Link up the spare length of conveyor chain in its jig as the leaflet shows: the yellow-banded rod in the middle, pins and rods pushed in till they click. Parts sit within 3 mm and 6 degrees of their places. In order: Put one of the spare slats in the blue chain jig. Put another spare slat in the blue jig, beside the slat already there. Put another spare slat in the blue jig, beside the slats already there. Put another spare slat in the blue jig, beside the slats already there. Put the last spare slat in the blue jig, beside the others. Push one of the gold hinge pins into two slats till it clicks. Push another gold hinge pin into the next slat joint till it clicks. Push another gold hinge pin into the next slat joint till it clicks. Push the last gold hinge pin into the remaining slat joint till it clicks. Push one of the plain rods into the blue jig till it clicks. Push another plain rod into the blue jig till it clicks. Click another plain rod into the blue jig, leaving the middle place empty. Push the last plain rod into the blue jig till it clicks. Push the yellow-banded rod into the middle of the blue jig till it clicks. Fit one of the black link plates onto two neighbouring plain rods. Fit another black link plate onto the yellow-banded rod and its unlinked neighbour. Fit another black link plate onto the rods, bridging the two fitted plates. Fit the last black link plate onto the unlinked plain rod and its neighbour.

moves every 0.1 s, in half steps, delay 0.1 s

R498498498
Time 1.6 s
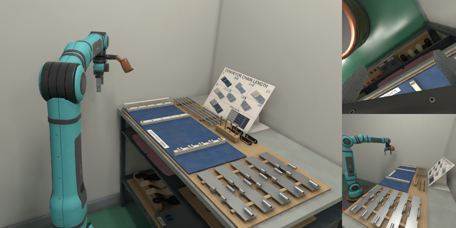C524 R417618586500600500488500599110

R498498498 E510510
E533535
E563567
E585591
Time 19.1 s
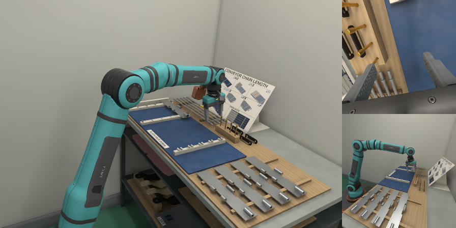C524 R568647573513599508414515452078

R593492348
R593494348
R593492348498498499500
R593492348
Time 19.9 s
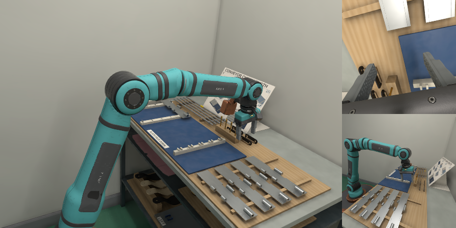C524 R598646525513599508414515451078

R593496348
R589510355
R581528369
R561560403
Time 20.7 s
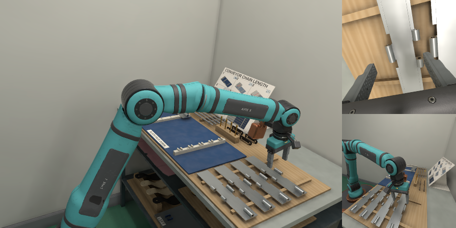C524 R620657492513599508414515451078

hold
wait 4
R499498502
hold
hold
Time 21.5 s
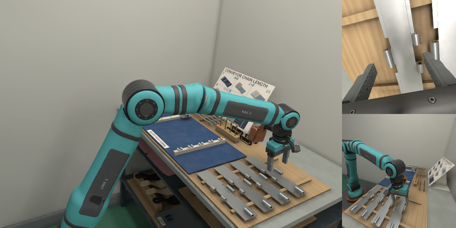C524 R619658491513599507414515451078

hold
hold
R500522500
R503546502
R505564503
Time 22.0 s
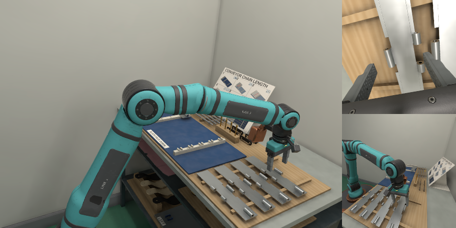C524 R620660492513599507414515451078

R507562504502502501500
R502540501
hold
R499504497500500500500
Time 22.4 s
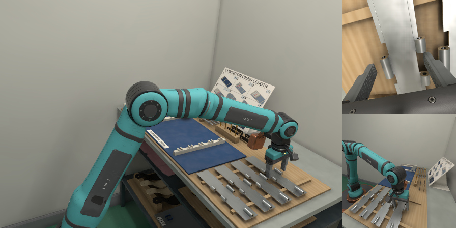C524 R621669492512599508414515452078

R498500499500500500460
R498498499500500500460
R498498499500500500460
R498498499500500500490
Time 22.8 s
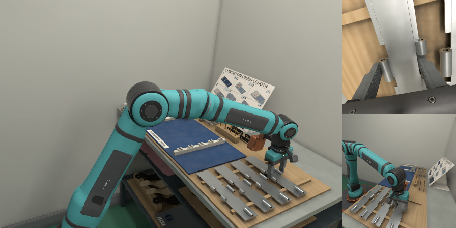C524 R621669492513599508414515452059

R498498499500500500490
R498498499500500500490
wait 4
R498468499
R496440503
R482410520
R464400544502500497500
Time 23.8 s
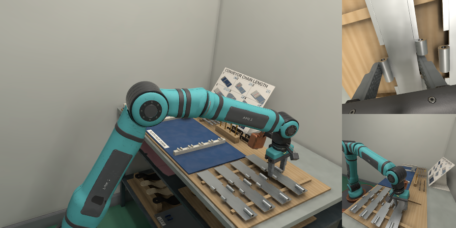C524 R620663493512599508414515452059

R439422576
R423448599503500495500
R410474615503500495500
R407486620504500493500
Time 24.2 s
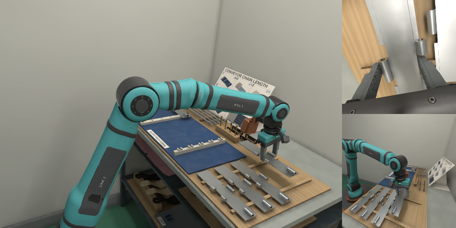C524 R610654507515599509414517452059

R404488623504498493500
R404488623504498493500
R404488623506498494500
R404490621506500494500
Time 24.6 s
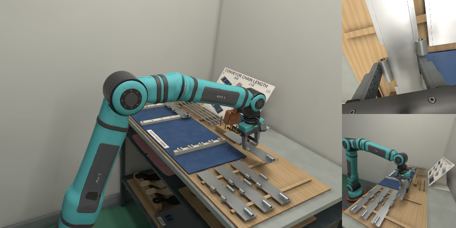C524 R595653527519598510415521452059

R404488620506500494500
R404490620
R404488622505500496500
R404488622506500494500
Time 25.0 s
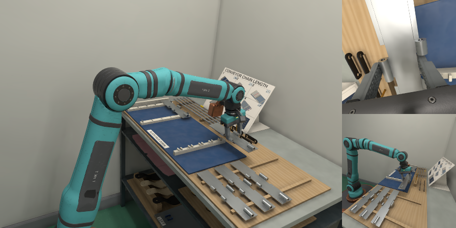C524 R580652546521597512415525453059

R404488622506500494500
R404488623504498493500
R404488623503498495500
R404488623504500493500
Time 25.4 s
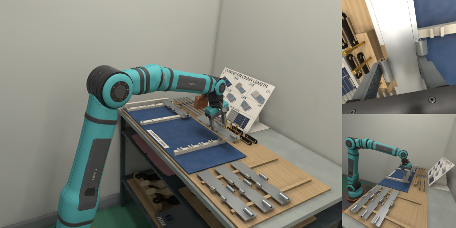C524 R565651566525596514416529453059

R403490622506500494500
R404490622506500494500
R405490621505498496500
R405488621505498496500
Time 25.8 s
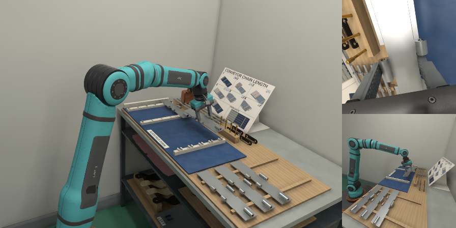C524 R550650586528595516417532454059

R405488621506500494500
R403488622506500494500
R404488622504500493500
R404488623504498493500
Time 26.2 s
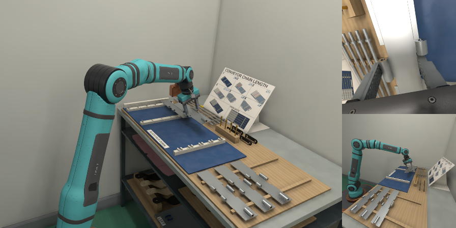C524 R535649606531593518418536455059

R404488623504498493500
R404488623
R404488622506500494500
R405492619
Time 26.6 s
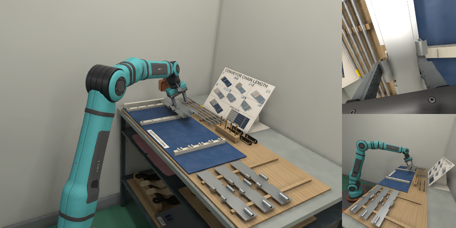C524 R520648626534592519420539455059

R414508608506500494500
R426528591
R449554563
R470568534
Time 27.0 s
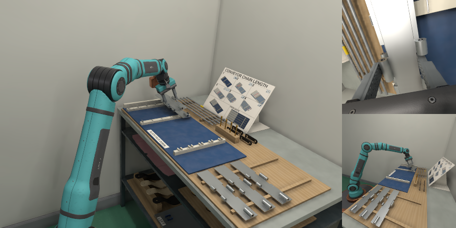C524 R509651640536591521421542456059

R487554511501500498500
R496530500
hold
hold
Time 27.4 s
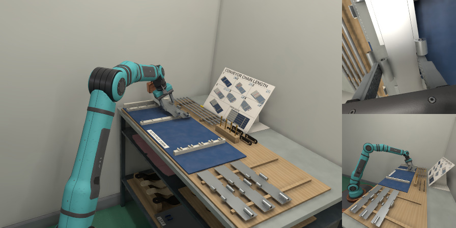C524 R506660643537590521421543456059

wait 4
R499494497
hold
hold
R499504497
R499514497
R497520498
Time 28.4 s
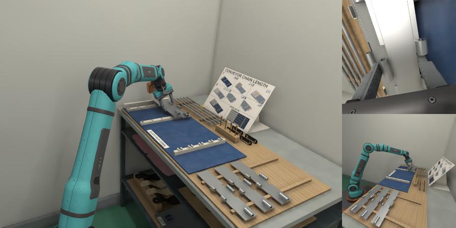C524 R507661643537590521421543456059

R494518499
R493510501498498503500
R493504501495498509500
R496502500491500516500
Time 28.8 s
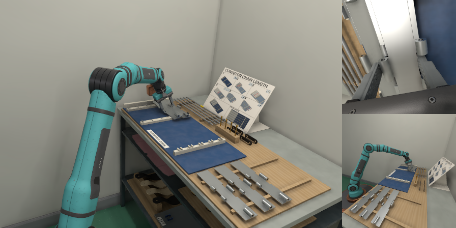C524 R506664643536591521421541456059

R497502498488500521500
R498504499486500524500
R498504499486500524500
R499504497485500526500
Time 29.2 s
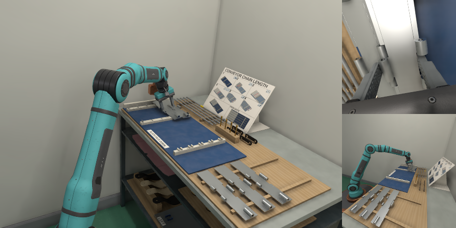C524 R506665644524596514416528453059

R499504497486500524500
R499502497490500517500
hold
R497496498498500503500
